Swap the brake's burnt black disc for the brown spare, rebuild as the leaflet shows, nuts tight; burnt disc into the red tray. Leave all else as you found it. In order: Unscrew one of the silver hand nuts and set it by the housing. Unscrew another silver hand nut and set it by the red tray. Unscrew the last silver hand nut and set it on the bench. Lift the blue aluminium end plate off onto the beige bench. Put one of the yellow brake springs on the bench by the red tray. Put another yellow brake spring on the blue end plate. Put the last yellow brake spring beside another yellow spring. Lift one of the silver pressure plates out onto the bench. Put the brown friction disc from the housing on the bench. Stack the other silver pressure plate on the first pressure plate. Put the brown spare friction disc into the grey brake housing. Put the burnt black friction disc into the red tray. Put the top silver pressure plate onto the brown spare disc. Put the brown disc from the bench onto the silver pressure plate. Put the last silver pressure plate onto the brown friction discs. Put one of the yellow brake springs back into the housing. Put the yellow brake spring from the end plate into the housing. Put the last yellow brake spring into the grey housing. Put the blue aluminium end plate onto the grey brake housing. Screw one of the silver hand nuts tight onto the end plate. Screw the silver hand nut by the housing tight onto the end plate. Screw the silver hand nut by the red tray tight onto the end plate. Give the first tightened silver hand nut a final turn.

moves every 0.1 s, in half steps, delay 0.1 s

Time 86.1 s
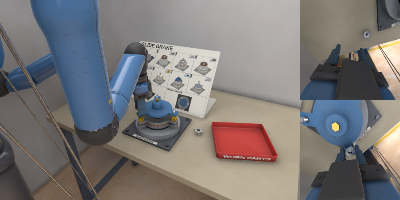C531 R482621425500600500539500408033e462578350 L434618447500600500547500412058e365577411

R500496500500388500500
R500496500502388501500
R500496500500386500500
R500498500500388500500
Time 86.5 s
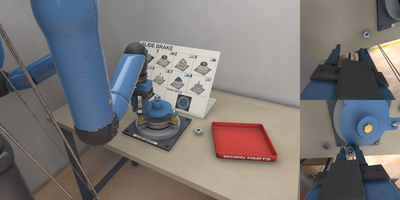C531 R482621425500600500595500469033e462578350 L434618447500600500547500412058e365577411

R500498500500388500500
R500498500500388500500
R500498500500388500500
R500498500500388500500
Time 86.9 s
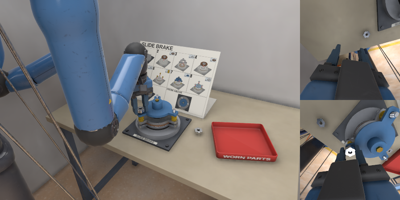C531 R482621425500600500586500551033e462578350 L434618447500600500547500412058e365577411

R500498500500388500500
R500498500500388500500
R500498500500386500500
R500498500500386500500
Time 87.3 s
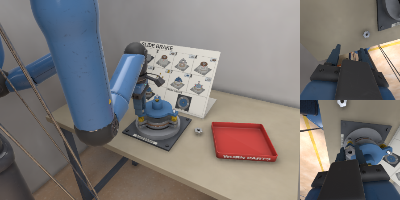C531 R482621425500600500517500598033e462578350 L434618447500600500547500412058e365577411

R500498500500388500500
R500498500500388500500
R500498500500388500500
R500498500500396500512
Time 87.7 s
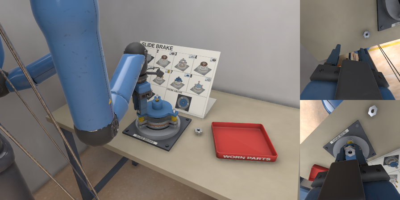C531 R482621425500600500437500577033e462578350 L434618447500600500547500412058e365577411

R500498500500436500500
R500498500500478500500
R500498500500496500500
hold
